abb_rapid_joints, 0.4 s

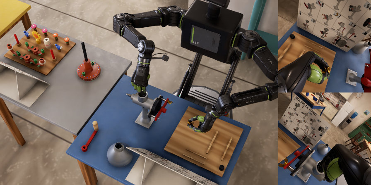R joints 105 39 -83 97 -104 78 -128, 551 -123 1069, 0 6 -100, 99 15 1, 0, tips 21 44 80, 17 48 125, 6 44 74, -10 40 67, -22 38 60. L joints 93 53 -98 102 89 -49 108, 535 131 930, -2 -83 -55, -68 -40 62, 5, tips 15 -32 124, 24 -53 126, 6 -51 125, -10 -42 56, -22 -41 51. Torso joints 358. Base. Camera 1481 428 2475, -51 -32 -80, -49 87 -3
T_ROB_R: MoveAbsJ [104.9,38.6,-83.2,96.6,-103.8,78.2,-127.7], vmax, fine, tool0;
T_ROB_R: g_MoveTo 0.0;
T_ROB_R: Set_thumb [21.4,44.4,80.3];
T_ROB_R: Set_index [17.4,47.8,124.5];
T_ROB_R: Set_middle [6.0,43.8,74.2];
T_ROB_R: Set_ring [-10.0,40.4,66.5];
T_ROB_R: Set_little [-21.9,38.3,59.6];
T_ROB_L: MoveAbsJ [92.9,53.3,-97.7,102.0,89.2,-48.9,108.0], vmax, fine, tool0;
T_ROB_L: g_MoveTo 4.8;
T_ROB_L: Set_thumb [14.6,-32.4,124.4];
T_ROB_L: Set_index [24.1,-53.3,125.5];
T_ROB_L: Set_middle [5.9,-51.2,125.4];
T_ROB_L: Set_ring [-10.1,-42.0,56.3];
T_ROB_L: Set_little [-21.8,-41.3,51.0];
Set_torso [358.0];
Set_base [0.0,0.0,0.0];

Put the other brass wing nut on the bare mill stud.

T_ROB_R: MoveAbsJ [104.9,38.7,-83.1,96.7,-103.8,78.2,-127.7], vmax, fine, tool0;
T_ROB_R: g_MoveTo 0.4;
T_ROB_R: Set_thumb [21.6,44.9,80.9];
T_ROB_R: Set_index [17.2,47.4,124.0];
T_ROB_R: Set_middle [6.0,43.9,74.2];
T_ROB_R: Set_ring [-10.0,40.5,66.4];
T_ROB_R: Set_little [-21.8,38.4,59.5];
T_ROB_L: MoveAbsJ [86.4,38.2,-88.1,79.7,112.5,-52.3,108.0], vmax, fine, tool0;
T_ROB_L: g_MoveTo 0.0;
T_ROB_L: Set_thumb [16.5,-49.1,118.8];
T_ROB_L: Set_index [22.5,-46.6,122.3];
T_ROB_L: Set_middle [5.4,-43.4,121.4];
T_ROB_L: Set_ring [-10.5,-41.5,56.9];
T_ROB_L: Set_little [-21.1,-40.5,51.6];
